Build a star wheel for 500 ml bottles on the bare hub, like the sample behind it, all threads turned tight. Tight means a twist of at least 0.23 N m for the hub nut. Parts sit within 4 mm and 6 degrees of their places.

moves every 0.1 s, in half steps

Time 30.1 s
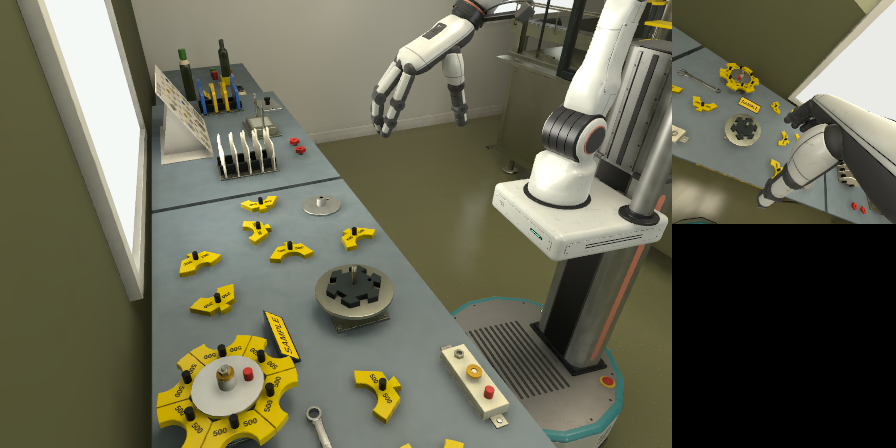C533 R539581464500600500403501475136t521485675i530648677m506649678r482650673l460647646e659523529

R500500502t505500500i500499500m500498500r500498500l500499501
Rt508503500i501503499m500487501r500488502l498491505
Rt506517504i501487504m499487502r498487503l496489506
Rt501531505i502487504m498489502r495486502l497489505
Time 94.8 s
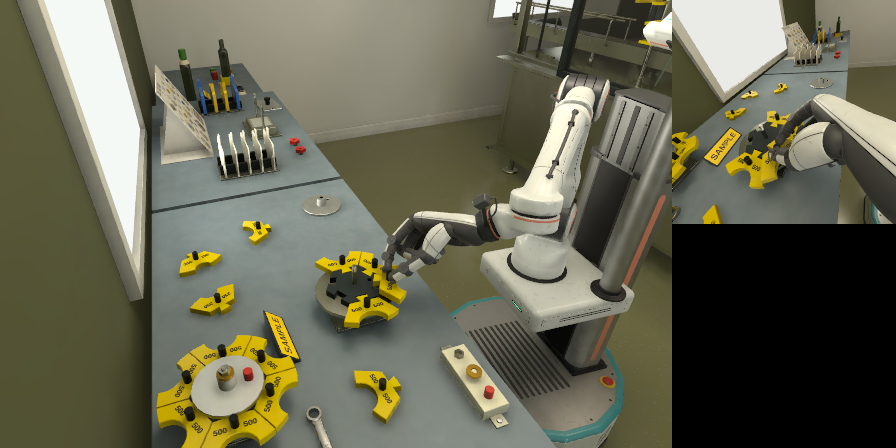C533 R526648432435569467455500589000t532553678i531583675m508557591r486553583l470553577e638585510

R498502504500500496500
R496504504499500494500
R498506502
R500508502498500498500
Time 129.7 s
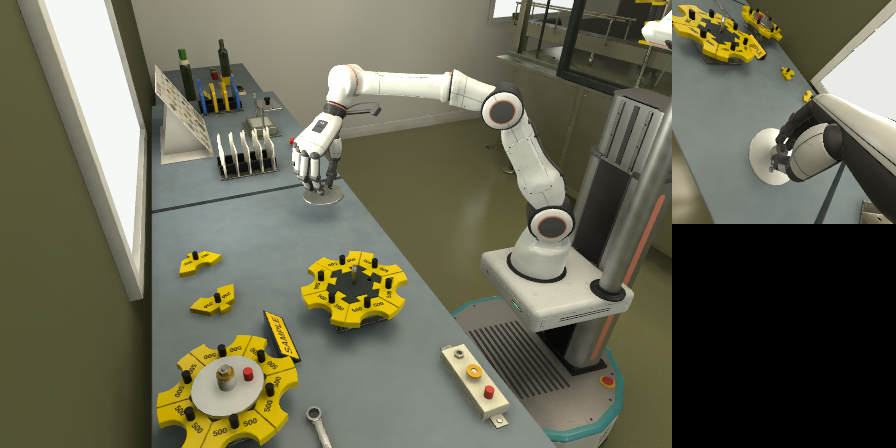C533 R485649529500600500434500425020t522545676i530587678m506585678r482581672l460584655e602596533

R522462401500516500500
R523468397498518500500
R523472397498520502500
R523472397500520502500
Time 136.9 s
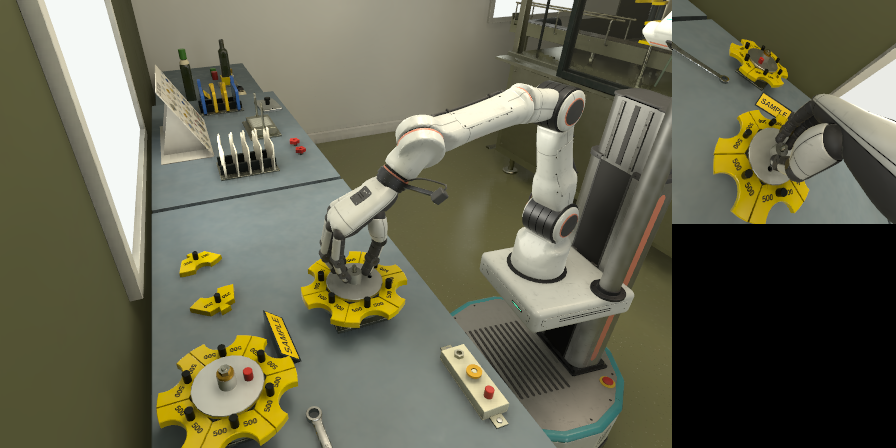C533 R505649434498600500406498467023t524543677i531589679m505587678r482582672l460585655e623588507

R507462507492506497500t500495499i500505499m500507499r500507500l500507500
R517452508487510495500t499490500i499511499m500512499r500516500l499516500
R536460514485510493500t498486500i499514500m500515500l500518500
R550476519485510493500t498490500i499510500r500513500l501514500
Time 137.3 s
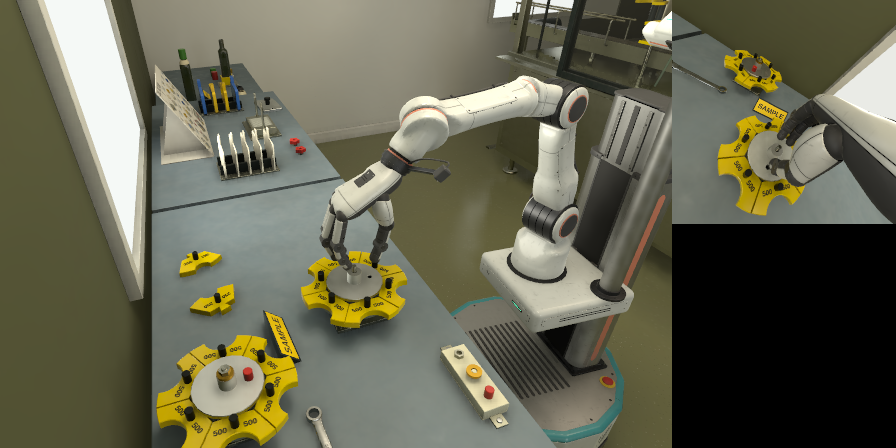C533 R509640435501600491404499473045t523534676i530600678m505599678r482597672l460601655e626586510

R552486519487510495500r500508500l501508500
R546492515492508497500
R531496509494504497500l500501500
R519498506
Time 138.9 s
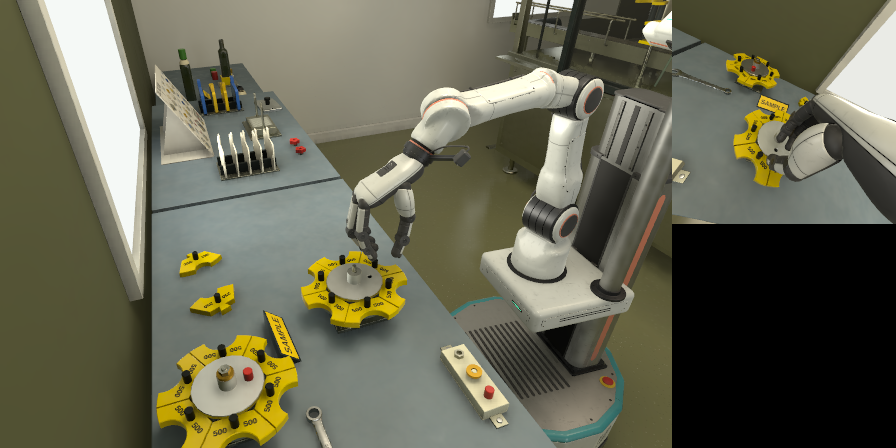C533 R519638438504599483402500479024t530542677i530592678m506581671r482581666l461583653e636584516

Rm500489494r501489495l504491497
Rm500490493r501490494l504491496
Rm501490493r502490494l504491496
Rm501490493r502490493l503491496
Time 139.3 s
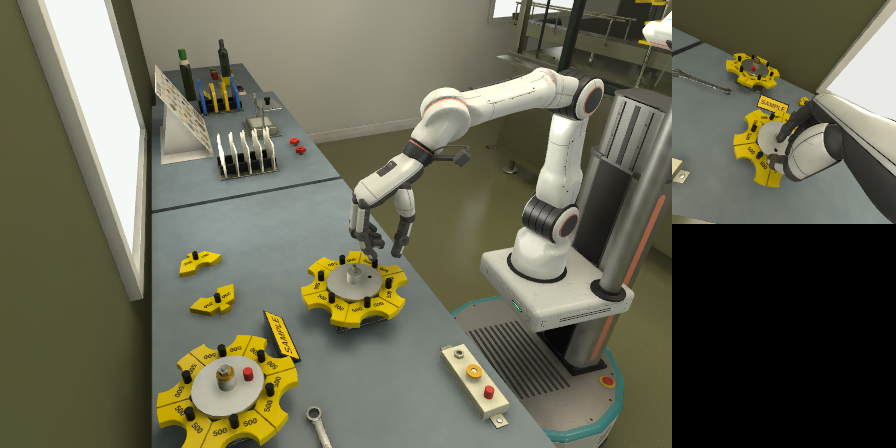C533 R519638438504599483402500479017t530542677i530592678m507568662r484567659l466571648e636584516

Rm500491492r501491493l503491495
R502488502m500491492r501491493l503492495
R508480495498500500500m500491492r501491492l504492495
R526482477494504499500m500492492r502492492l504492494
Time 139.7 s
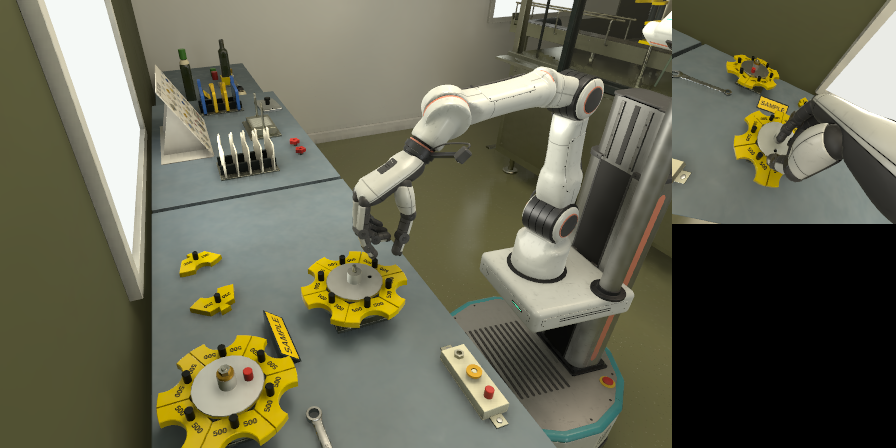C533 R520636438503598483402500479011t530542677i530592678m507556653r486555650l469560642e636584516

R544490459490508497500m500492491r501492492l504493494
R558500444485512495500m500493491r501492492l504493494
R564510439479516494500m500493491r501493492l504493493
R568518437475518495500m500494491r501493491l504494493
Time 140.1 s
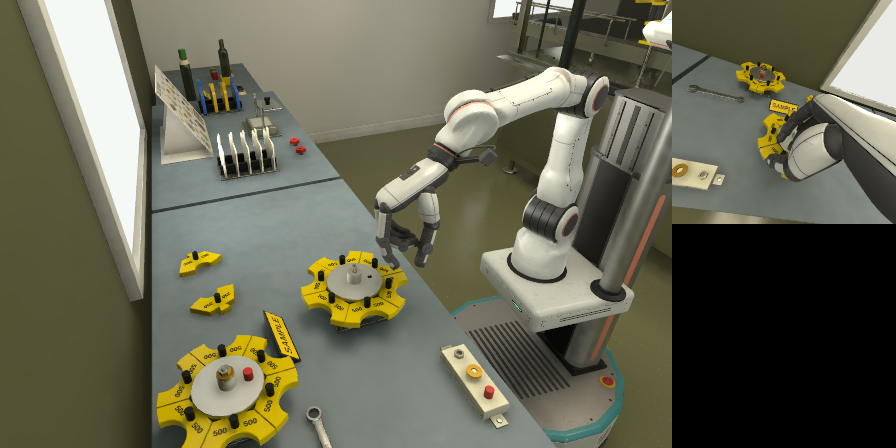C533 R531636425504596472401501488006t530542677i530592678m507546641r487545640l472551635e641584518

R568522439473520495500m501494491r501494491l505494493
R568522439473520495500m501494490r500494491l505494493
R566522439472520497500m500495490r500494491l505495492
R566524439472520497500r500495491l505495492
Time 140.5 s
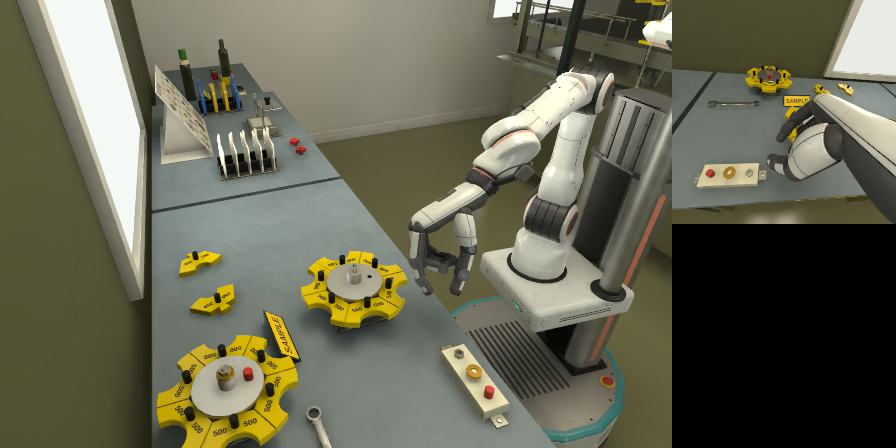C533 R546641410501588453400503504002t530542677i530592678m508538629r488537628l473543626e647584523

R566524439474518497500m500499494r501495491l505496493
R566526439476516499500m500500496r500497492l505497494
R560526443480514498500m500501496r500499494l505499495
R550524455484510500500m500501496r500500496l505500496
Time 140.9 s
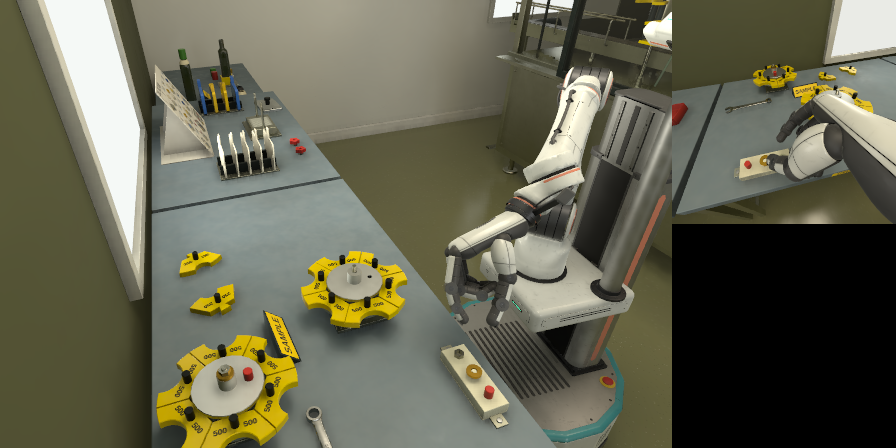C533 R560647396494579438401505516002t530542677i530592678m508538622r489533618l474538618e647584525

R535522466488506499500m500501496r500501496l505500496
R520520482494504499500m500501496r499501496l504500496
R507516493m500501496l504500496
R502508500m500501496r499501496l504501496
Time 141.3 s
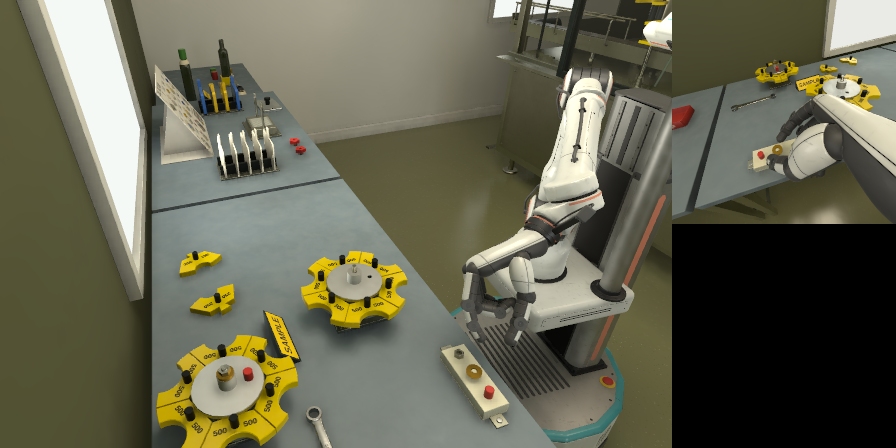C533 R565651391491575435402505519003t530542677i530592678m508539617r489533613l474538614e646584523

Rm500501496r499501497l504501496
Rm500501496r499501497l504501496
Rm500502497r499501497l504500496
Rm500502497r499501497l504500496
Rm500502497r499502497l504500496
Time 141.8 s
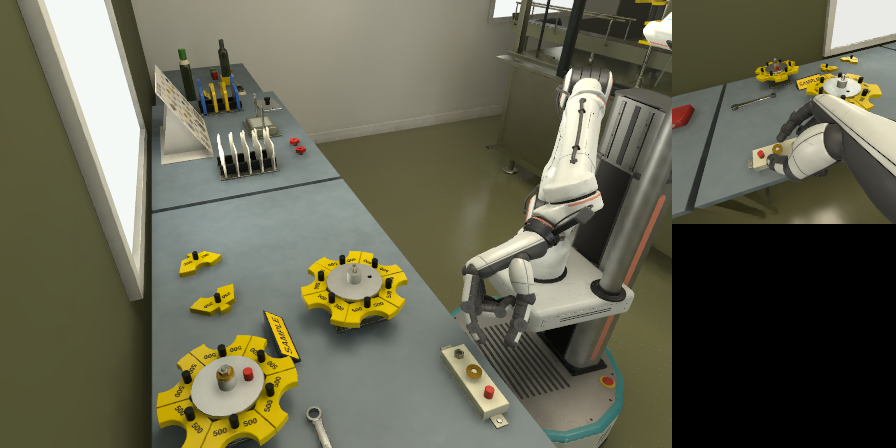C533 R565651391492575435402506519004t530542677i530592678m508542610r489535607l474538609e646584523

R498498502m500502496r499502497l504501496
Rm500502496r499502497l504501496
Rm500502496r499502497l503501496
Rm500502496r499502497l503501496
Rm500502497r499502497l503501496
Rm500502497r499502497l503501496
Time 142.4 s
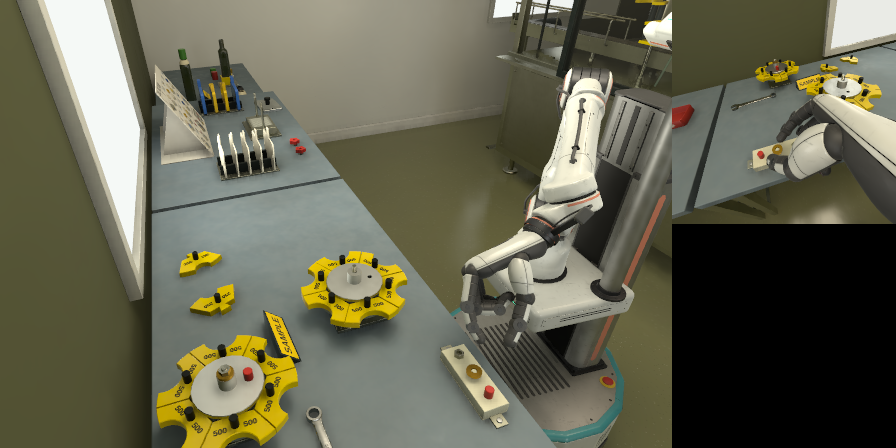C533 R565651391492575435402506519006t530542677i530592678m508546603r489538600l474539603e646584523

R498502498m500502497r499502497l503501496
R497510490m500502497r499502498l503501496
R494520479m500502497r499502498l503501496
R490532465m500502497r499502498l503501496
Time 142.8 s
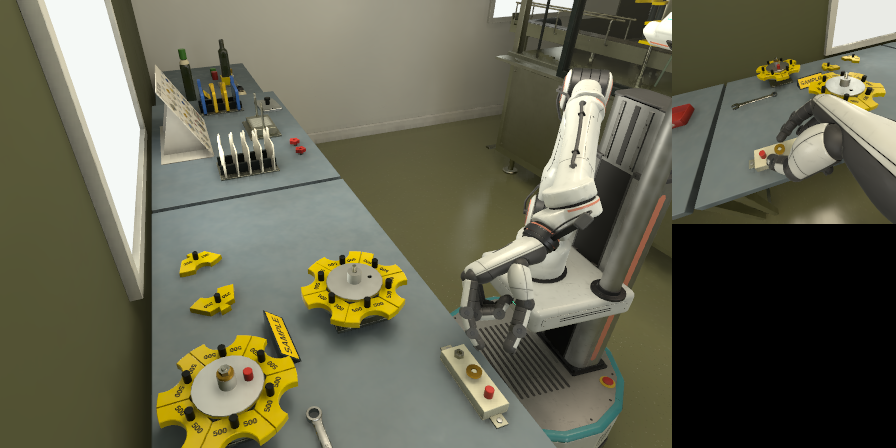C533 R564654388492575435402506519007t530542677i530592678m508548600r488540596l474540599e644584519

R487538457m500502497r499502498l503501496
R488538459m500502497r499502498l502501496
R491534469m500502497r499502498l502501496
R494526479498498500500m500503497r499502498l502501496
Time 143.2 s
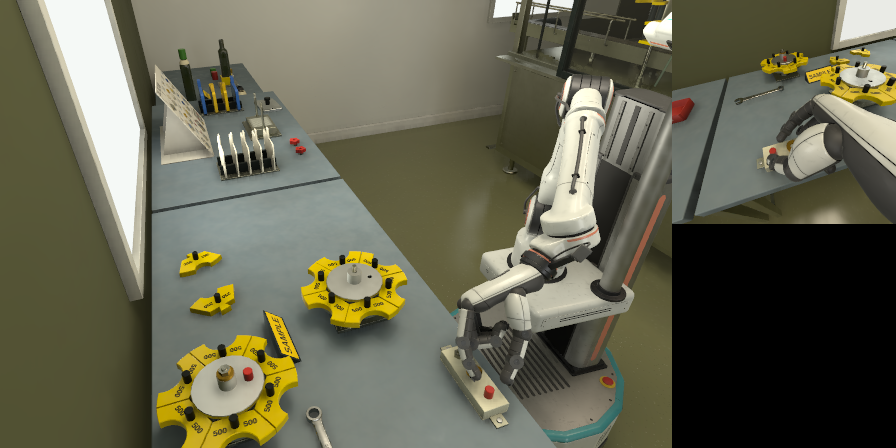C533 R562662379492576435402506519008t530542677i530592678m508551596r488542593l473541595e640585509

R497520488r499503498l502502496
R497518494m500503498r499503498
R500510498m500503498r499503498l502502497
R502504500m500503498r499503498l502502497
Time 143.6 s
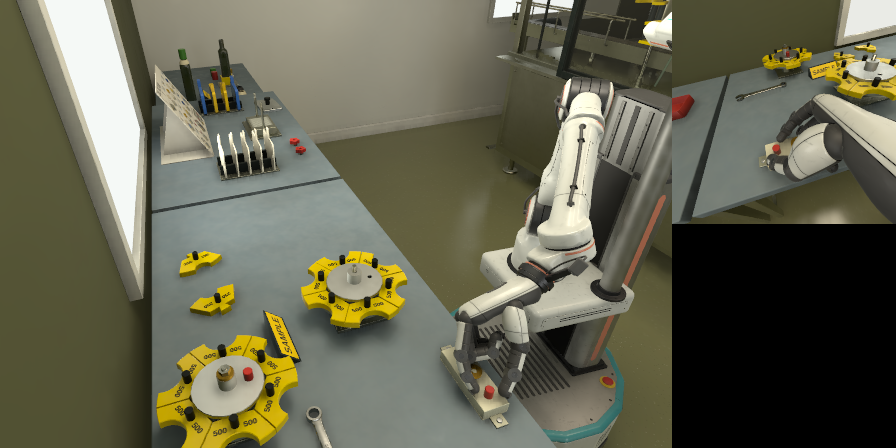C533 R561666377493575435402506518010t530542677i530592678m508555593r487546590l473543591e638585506

Rm500502498r499502498l502502497
Ri500499500r499502498l501502497
Rr499503498l501502497
Ri499498501r499503498l501502497
Rt500510500i499501501r499503498l501502497
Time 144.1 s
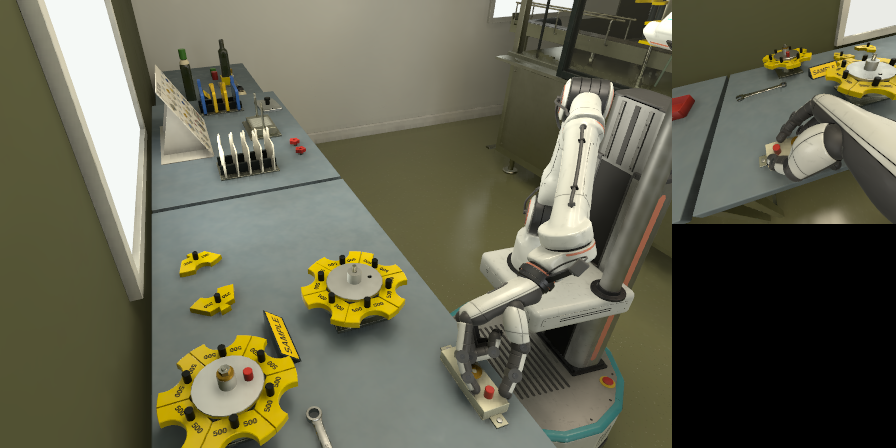C533 R561666377492575434402506518011t530542677i530591679m508557591r487550586l472546586e638585506

Rt500511500i501494500r499503498l501502497
Rt500511500i501487496r499503498l501502497
Rl501502497
Rt500504500l501502497
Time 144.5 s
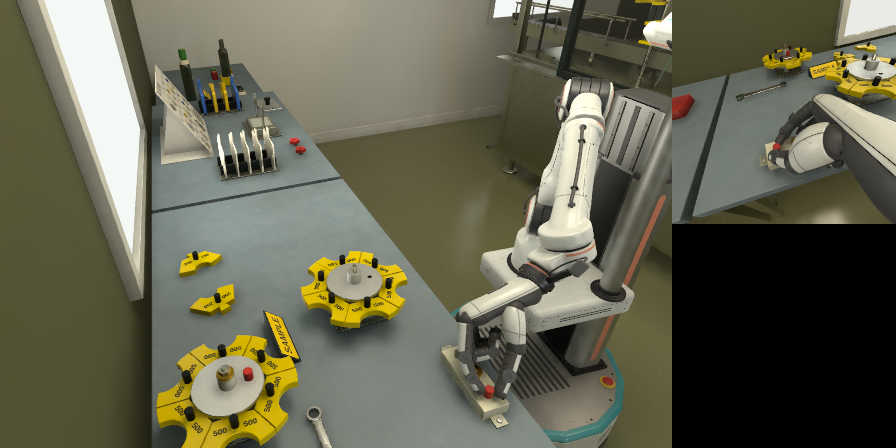C533 R561667377493575435402506518000t530550678i531583677m508557591r486553583l471549583e638585506

Rt500509498i500494498l501502497
Rt500515496l500502497
Rt501518495
Rt503518494l500502498
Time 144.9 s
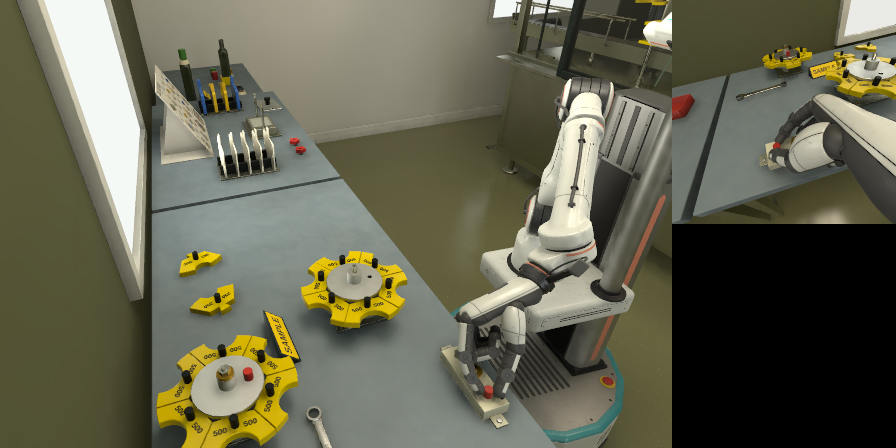C533 R561667377493575434402506518000t530554678i532585677m508557591r486554583l470551580e638585506

R498498502t503518494l500502498
Rl500502498
hold
hold
R498486502
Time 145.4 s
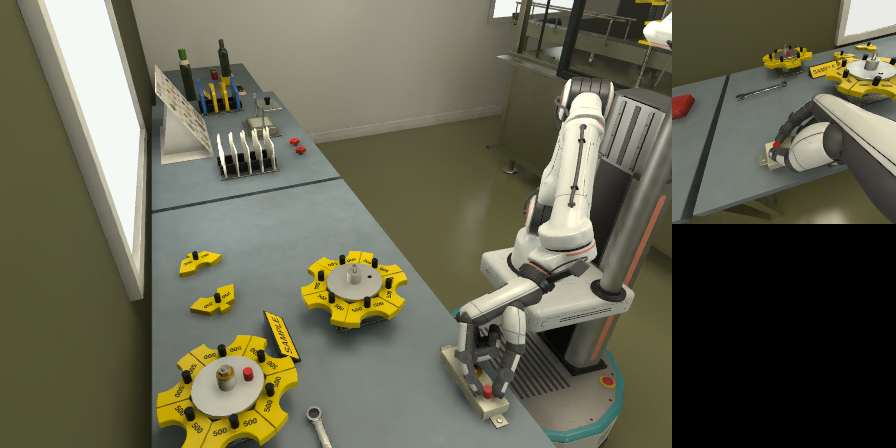C533 R561667377493575435402506518000t532555677i532587678m508557591r486554583l469553578e639585506

R496470504500502500500
R491448513500504500500
R483436526500508502500
R467440550500514504500
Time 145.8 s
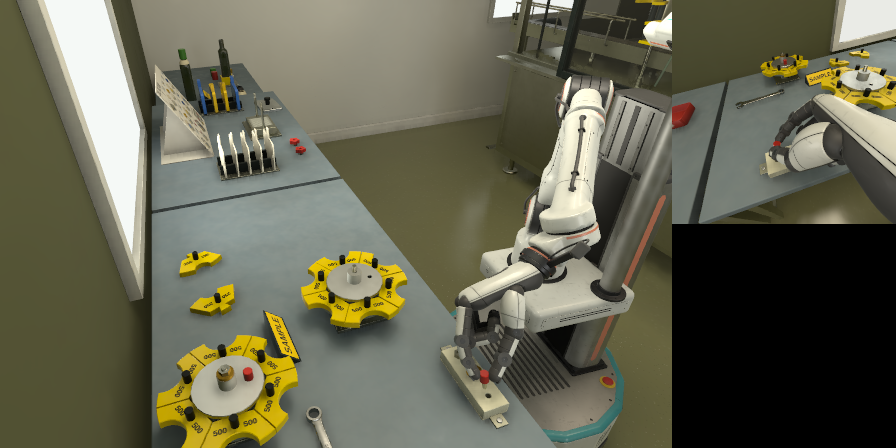C533 R559657379490575435402506521000t532557677i532589678m508557591r486554583l469553578e640584510

R453458571500518504500
R444468582500522504500
R444474584500524504500
R444476582503526506500
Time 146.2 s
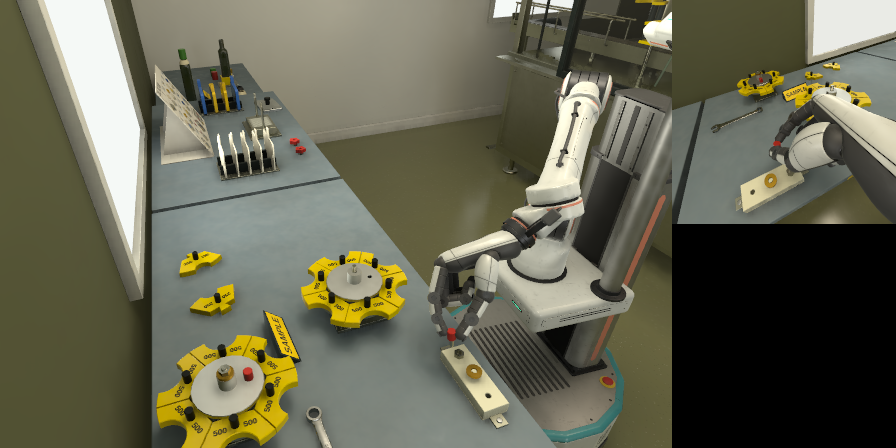C533 R547649396478575437407503536000t532557677i532589678m508557591r486554583l469553578e643584517

R444478584503528506500
R444478584503528506500
R444480582503528506500
R442480582503528506500
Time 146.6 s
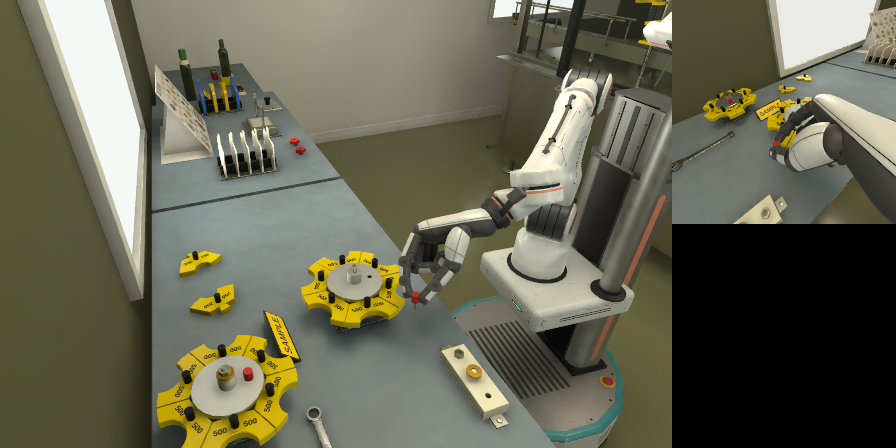C533 R534645414464575444416499554000t532557677i532589678m508557591r486554583l469553578e644584520

R440480585505526506500
R444484582505524506500
R448492578502522504500
R454506563502516504500
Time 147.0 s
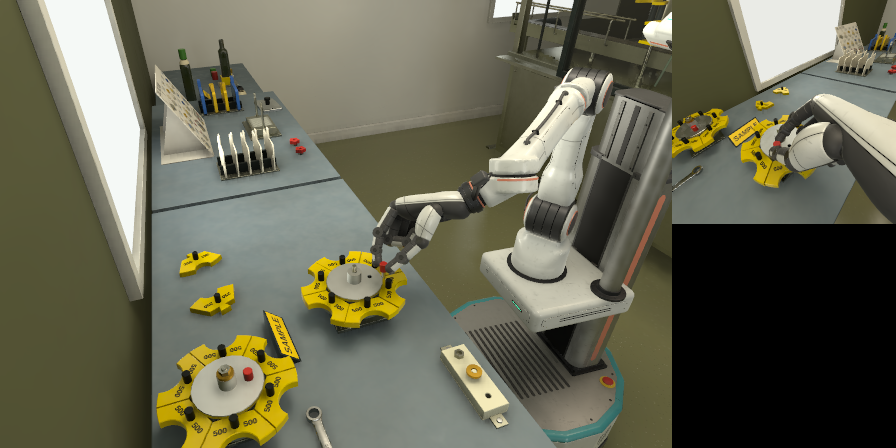C533 R521642432453574453426496567000t532557677i532589678m508557591r486554583l469553578e645584521

R467518546502512504500
R483522526
R495518511
R500510502
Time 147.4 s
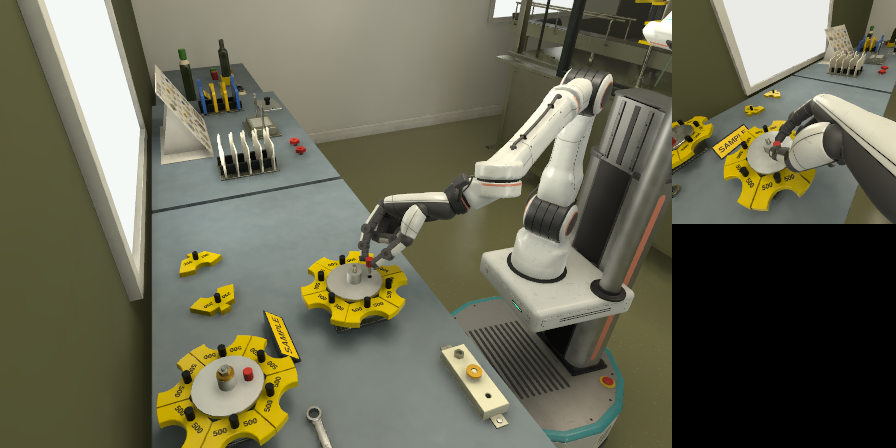C533 R516646438449574456429494571000t532557677i532589678m508557591r486554583l469553578e644584520

hold
hold
hold
R502500502
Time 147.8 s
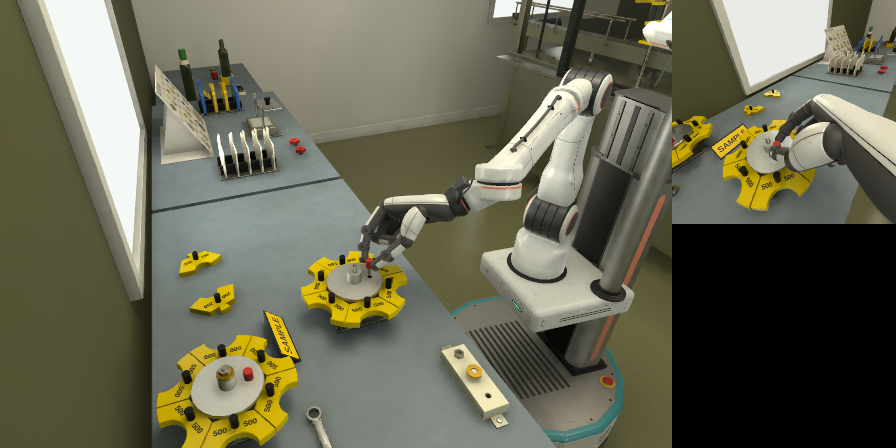C533 R516646438449574456430494571000t532557677i532589678m508557591r486554583l469553578e644584520

R504504502
R504508502
R502510502
R500510502
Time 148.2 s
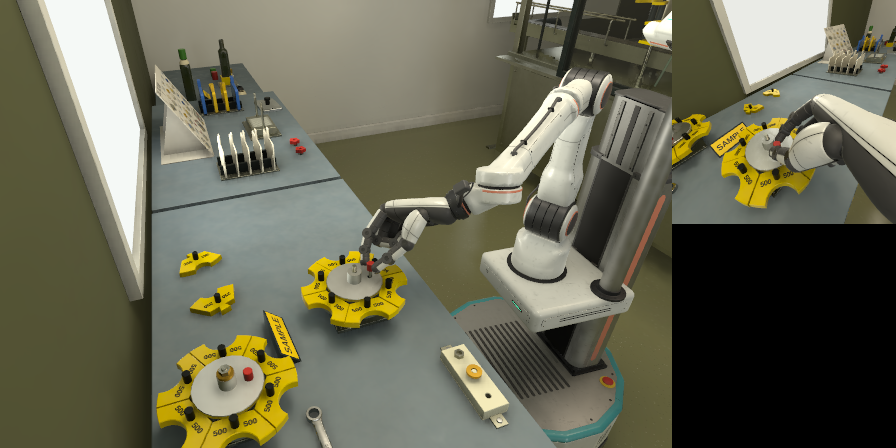C533 R516648438449574456430494571000t532557677i532589678m508557591r486554583l469553578e644584520

R500510502
R500510502498500498500
R500510502
R502510502500500500500
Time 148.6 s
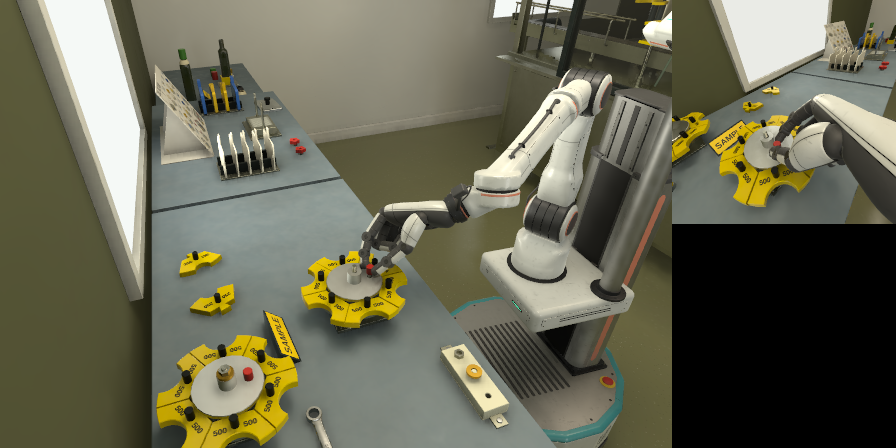C533 R516651438450574456430495571000t532557676i532589678m508557591r486554583l469553578e644584520

R502510502
R500510502
R500508502
R502506502
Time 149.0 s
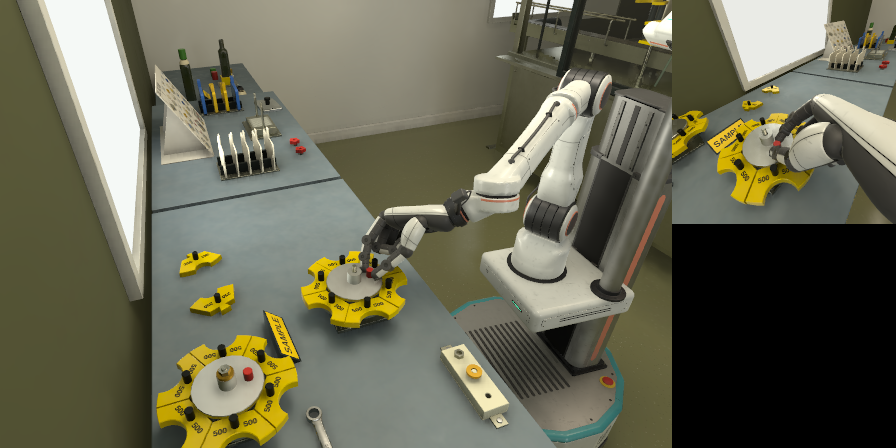C533 R516653439449574456430494571000t532558676i532589678m508557591r486554583l469553578e643584519

hold
R500498502
hold
hold
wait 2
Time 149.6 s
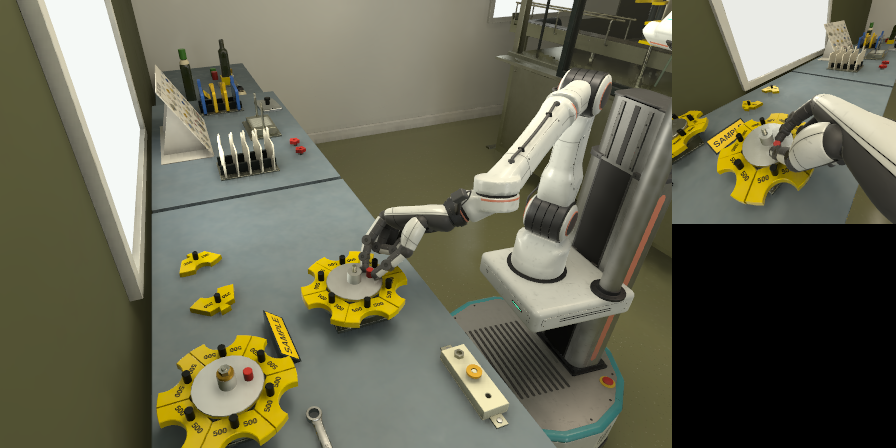C533 R516653439449574456430494571000t532558676i532589678m508557591r486554583l469553578e643584519

hold
Rt504488500i500503500
Rt508490499i500505500
Rt510491498i500506500
Rt501486500i500503500
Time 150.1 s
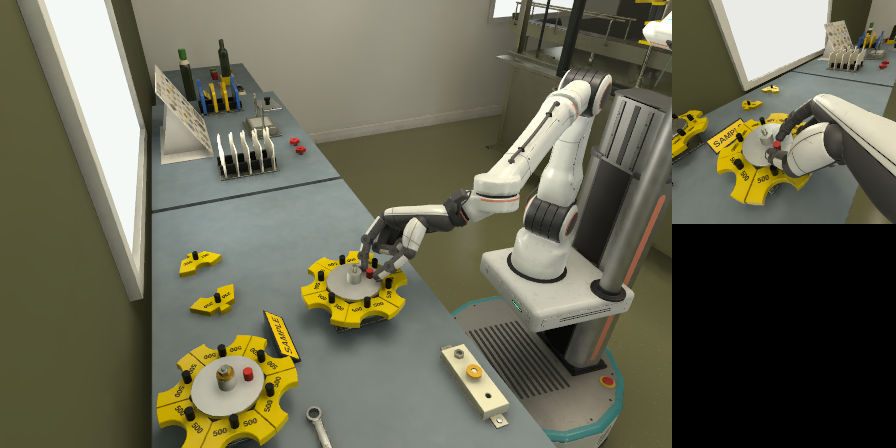C533 R516653439449574456430494571005t539549675i532594678m508557591r486554583l469553578e643584519

Rt494492502i498499500
Rt491495502i498497500
Rt491501502
Rt488502501
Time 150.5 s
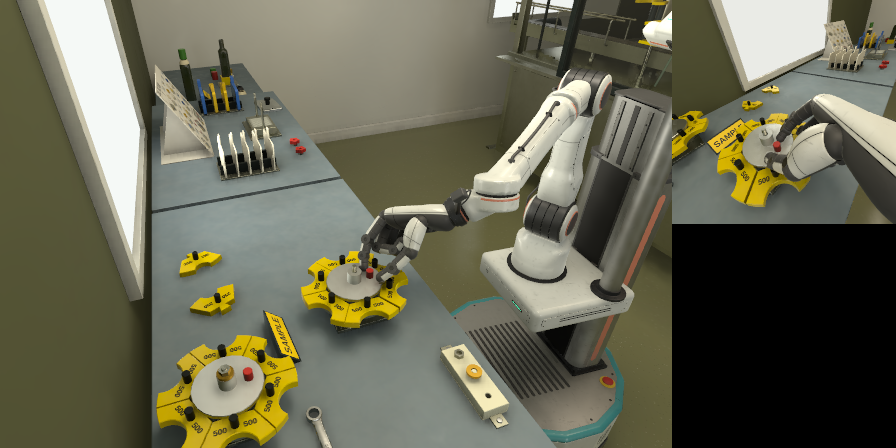C533 R516652439449574456430494571010t534543677i531592678m508557591r486554583l469553578e643584519

Rt487500501
Rt489497501
Rt493493501
R502504502t497490501
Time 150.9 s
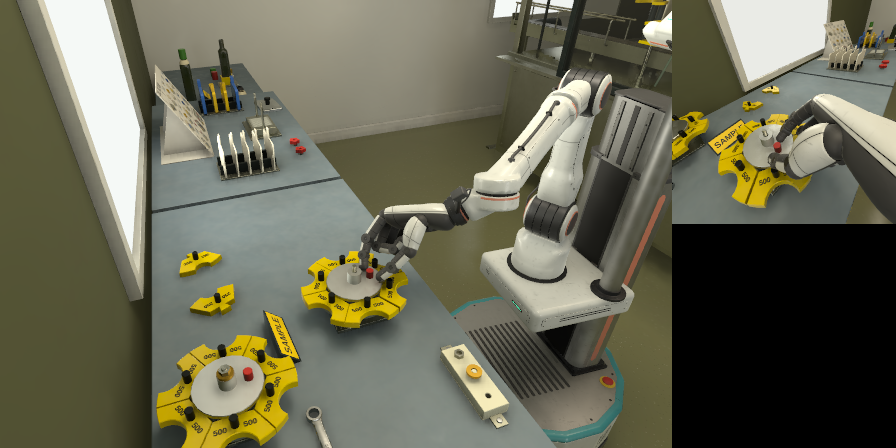C533 R516652439449574456430495571008t529545677i530592678m508557591r486554583l469553578e643584519

Rt501487500
R502492500t501486500
R504478500t501485500
R504460500t501489501
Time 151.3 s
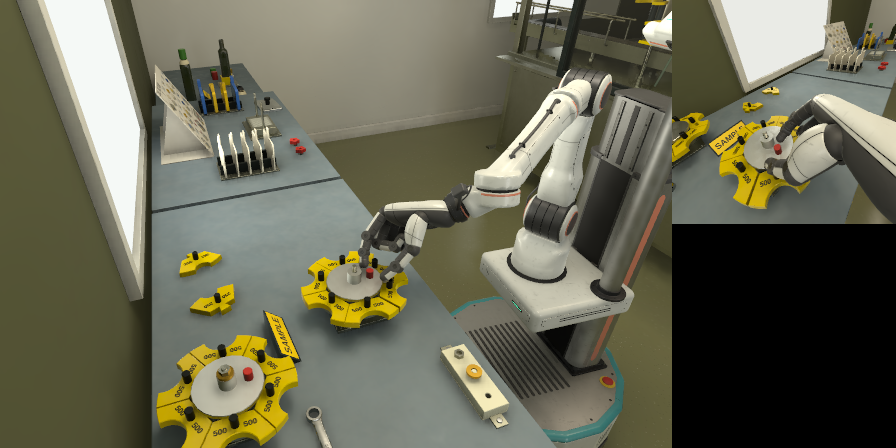C533 R516650439449574456430495571019t531534677i530592678m508557591r486554583l469553578e644584520

R502450502t500501501
R500458502t500509500
R500474502t499511500
R500488502i499500500
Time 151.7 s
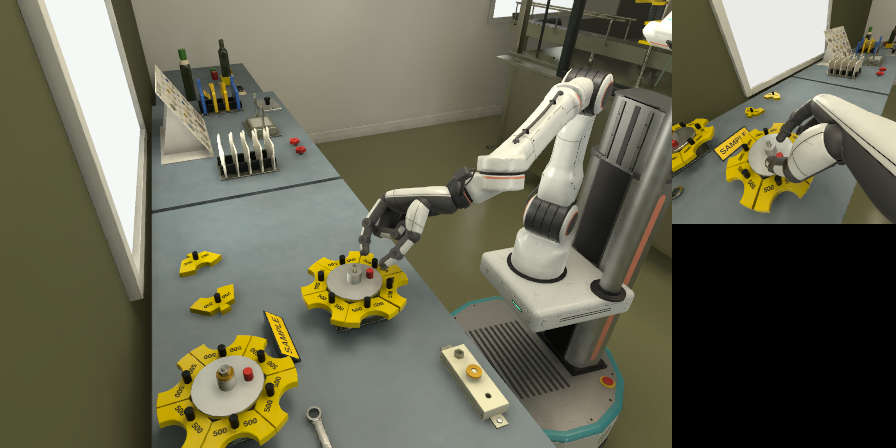C533 R517641438450574456430494571014t531539677i530592678m508557591r486554583l469553578e645584521

R500496502t500504500
hold
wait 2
R500498502t499495501i500508502m500501501
Rt496477503i498526504m501501504r500500502
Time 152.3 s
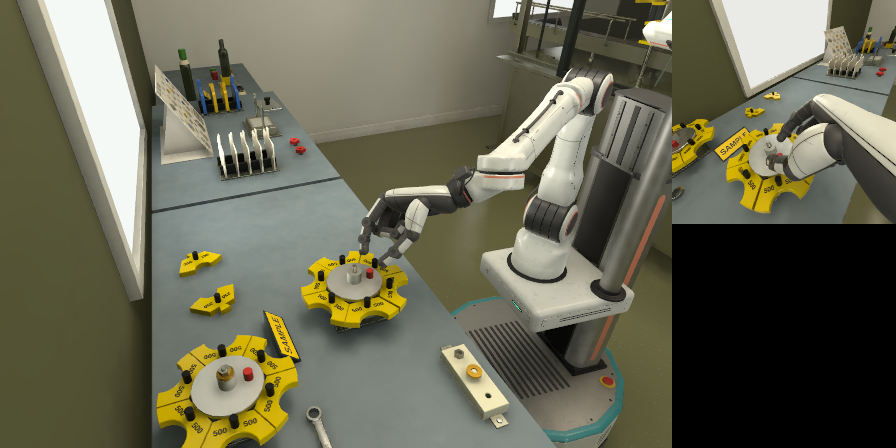C533 R516641438449574456430494571017t530539678i529596679m508557591r486554583l469553578e645584521

Rt493458501i495542501m501501508r500500503l501501502
Rt492453497i493542497m501504512r500502507l501500502
Rt494465495i494529495r500501506l501502505
Ri497516496m500503506l501501505
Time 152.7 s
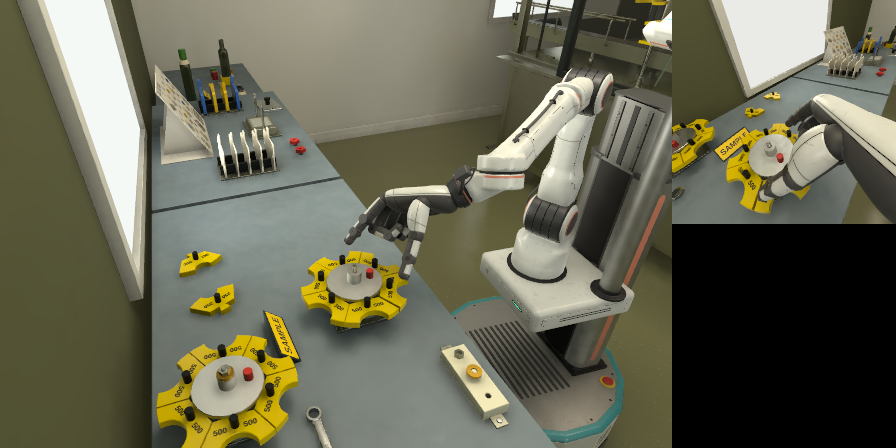C533 R516641438449574456430494571094t522488676i522645677m509561603r486555590l470554581e645584521

Rt499493498i499506498m500501503r500501502l500501504
Rr500501502
Rt500506501i500498501r500502503l500501501
R504488500t500512502i499492502
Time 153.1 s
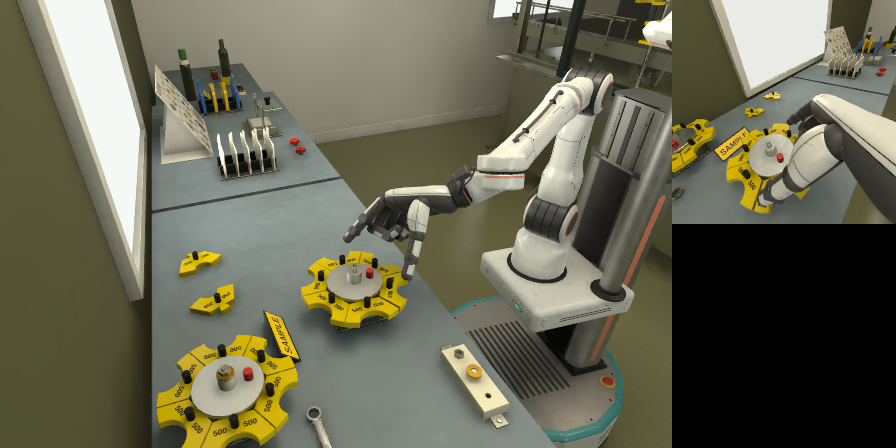C533 R517641438449574456430494571095t521488676i522647677m509562606r486556593l470555584e645584521

R510480495t500516501i500487502
R528484475505498493500t500513500i500489500
R548496457511496487500t500510500i500493499
R560510441514494482500t500511500i500493499
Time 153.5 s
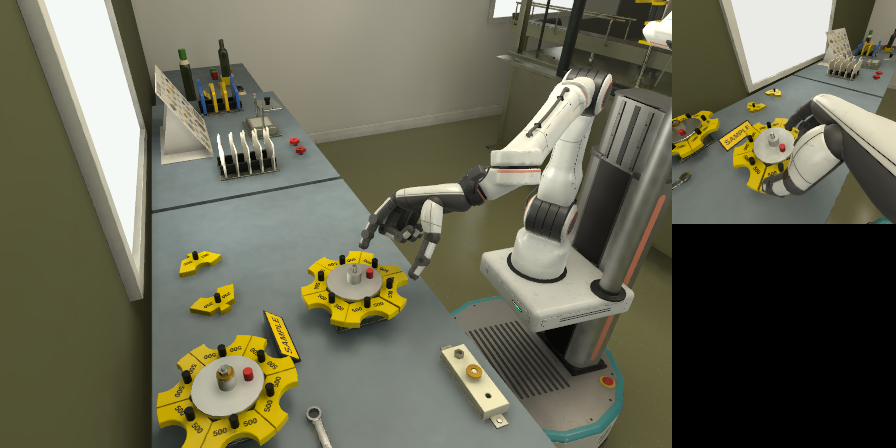C533 R524639432455579459428495570071t522505677i522632678m509562606r486557594l470556585e644584520

R566518435520494478500t500513500i500489500
R564524435522492476500t500511500i500489500
R564526435523490473500t500509499i500488500
R560526439523492473500t500508495i500488496
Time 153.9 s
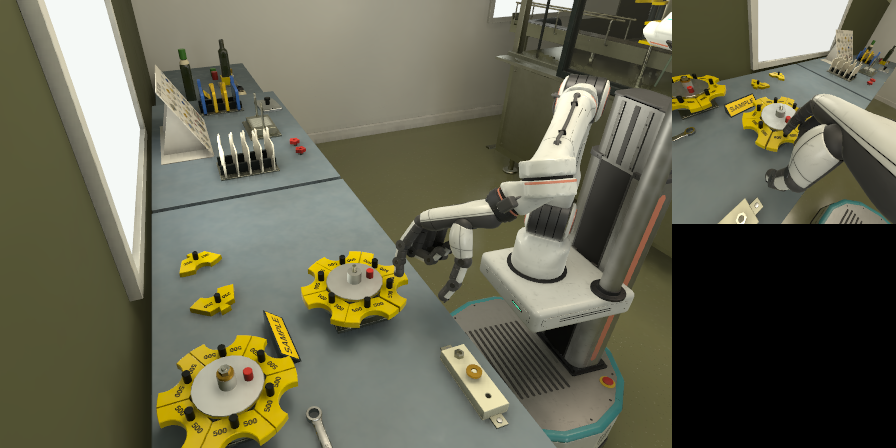C533 R539645418472592472424496565050t522519676i522617678m509562606r486557594l470556585e638585510

R560528439523492473500t500509488i500488490
R560528437523492473500t501509484i501488482
R562530437526492475500t500504490i502489482
R562532439524492477500t501504490i502491489
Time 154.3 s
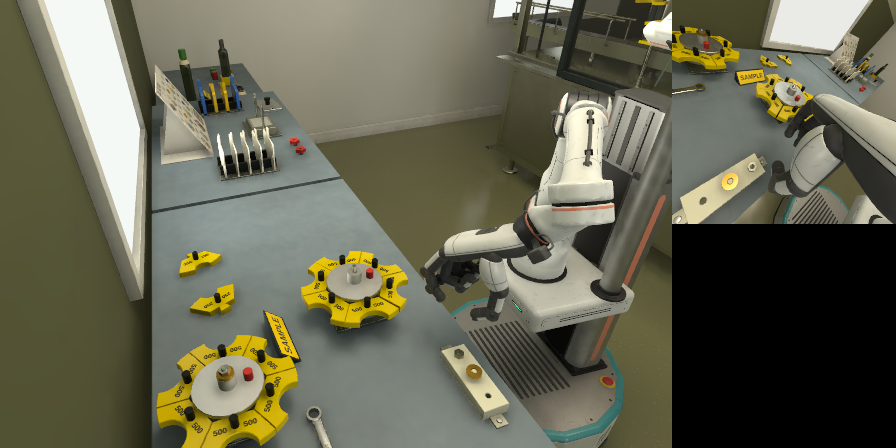C533 R552651407487598487421498561032t522529661i523602660m509562606r486557594l470556585e632589493

R560534439520494480500t501508493i500497496
R549532451514494484500t501506494i500498499
R539530466509496489500i500499500
R522522482503498494500
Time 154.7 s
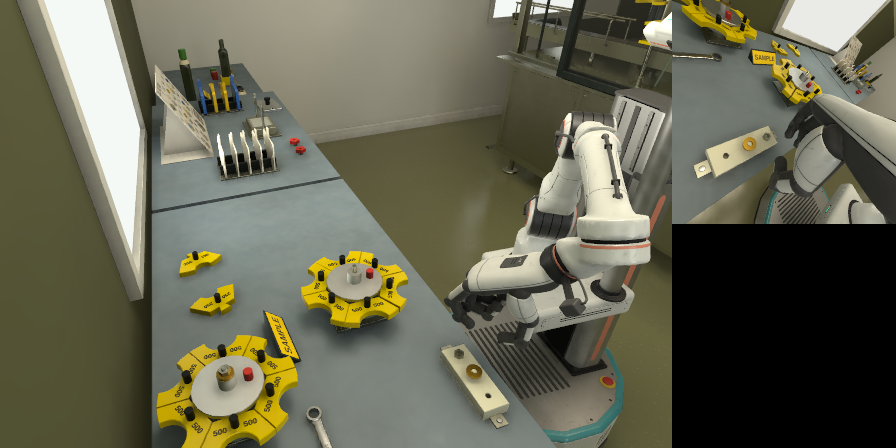C533 R564658397499600500419499558023t523535654i524597656m509562606r486557594l470556585e630595480

R511516493t500501500
R504508500
hold
hold
hold
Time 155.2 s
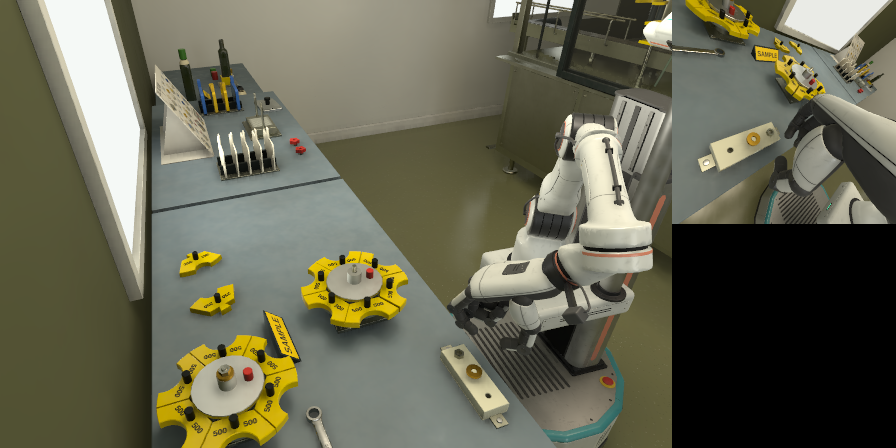C533 R565661396500600500419500558022t523536654i524597657m509562606r486557594l470556585e630596479

R495502494
R489506487
R479514474
R472516465500500500500
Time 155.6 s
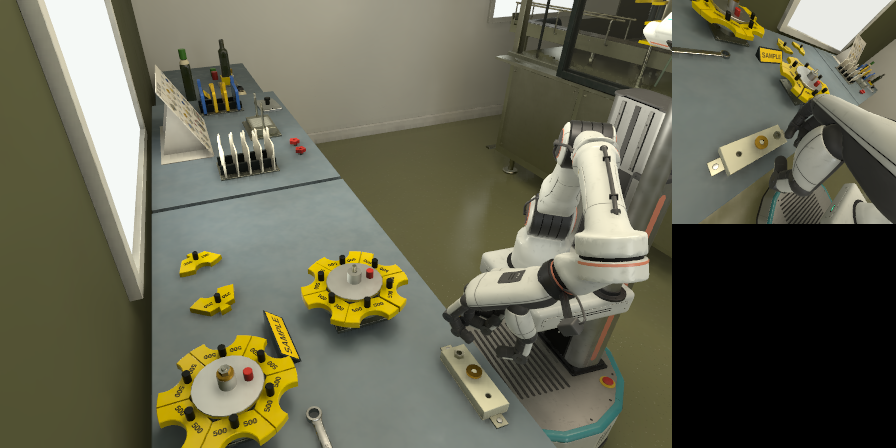C533 R562663391500600500419500558022t523536654i524597657m509562606r486557594l470556585e628599475

R472522465
R477522472
R484520482
R491518489
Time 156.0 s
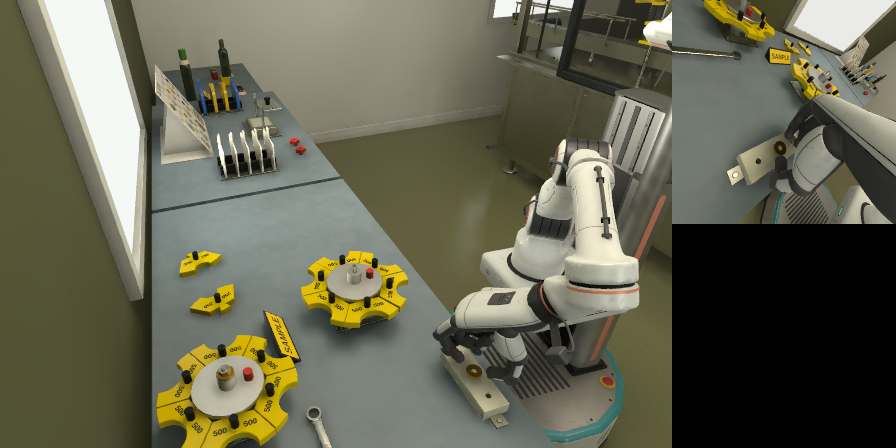C533 R557668385501600501419500558022t523536654i524597657m509562606r486557594l470556585e624605467

R497514494
R500510498
R500504500
R500500502
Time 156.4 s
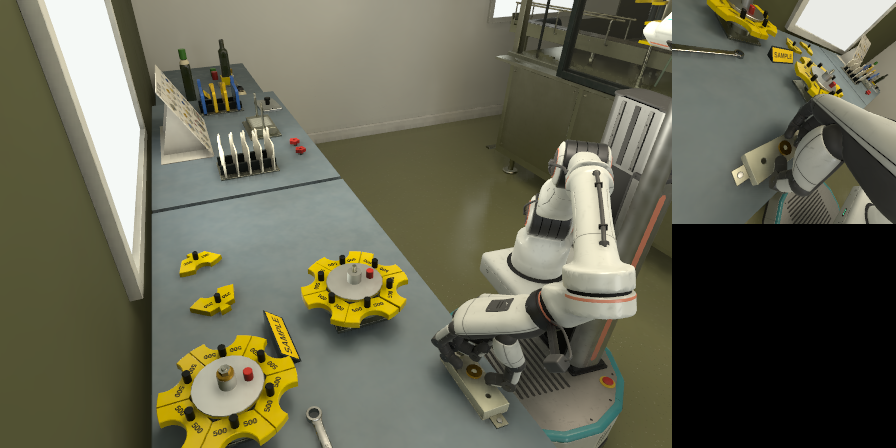C533 R557670384500600500419500558022t523536654i524597657m509562606r486557594l470556585e624606466

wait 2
Rt501503500i501497500
R500500502t501505500i501495500
hold
Rt500503500i500495500
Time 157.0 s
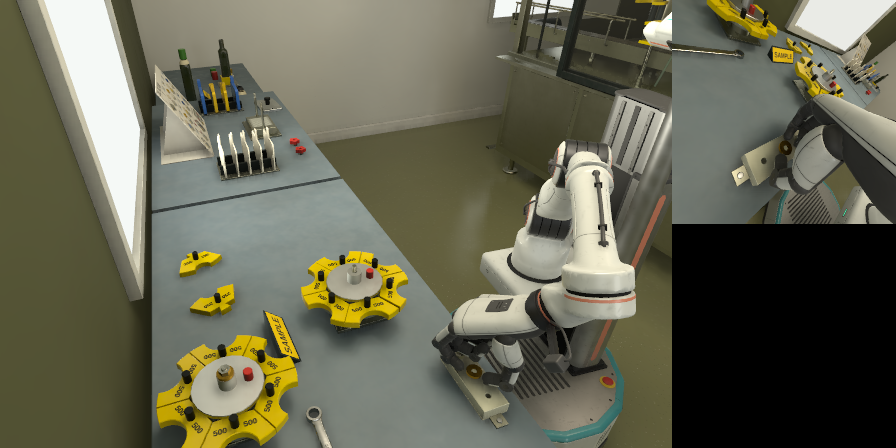C533 R557670384500600500419500558016t524540655i525593657m509562606r486557594l470556585e624606466

Rt500502500i500495500
Ri500495500
Rt500502500i500495500
Rt500503500i501495500
